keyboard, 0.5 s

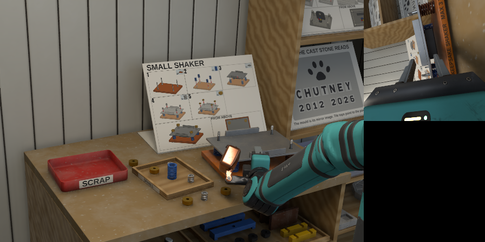R 242 685 1480, 6 0 100, 0 100 0, 46. Camera 762, 1 36 93, 100 -3 0

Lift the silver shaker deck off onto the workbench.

> d2 w44
